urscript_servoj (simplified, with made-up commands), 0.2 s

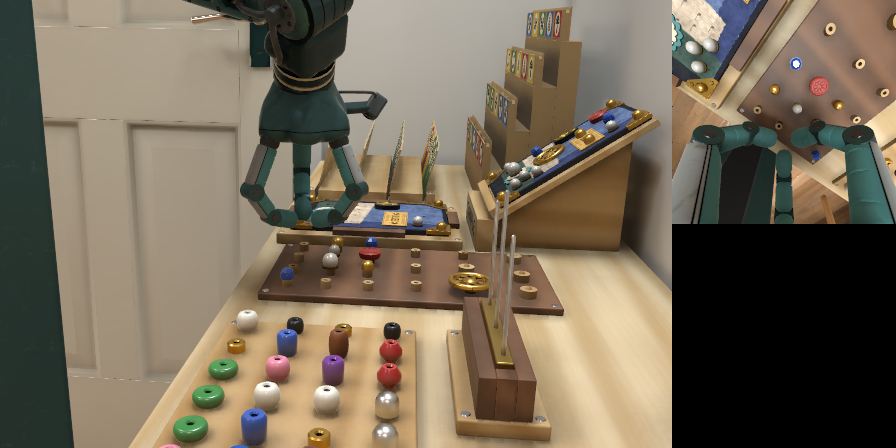R joints 68 -16 95 28 -109 45, 179 -109 42, 1 1 -100, -36 -93 -1, 19, tips 0 -18 136, 15 9 136, -15 9 136. Torso joints 827. Base. Camera -111 -777 248, 42 86 -27, 90 -44 2
servoj([1.1878, -0.2755, 1.6553, 0.4934, -1.8988, 0.7855])
rq_move(223)
set_thumb([0.000, -0.018, 0.136])
set_index([0.015, 0.009, 0.136])
set_middle([-0.015, 0.009, 0.136])
set_torso([0.827])
set_base([0.000, 0.000, 0.0000])

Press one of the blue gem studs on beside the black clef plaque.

servoj([1.4192, -0.2404, 1.6169, 0.4953, -1.8743, 0.8048])
rq_move(222)
set_thumb([0.000, -0.017, 0.136])
set_index([0.016, 0.009, 0.136])
set_base([0.000, 0.000, -0.0001])
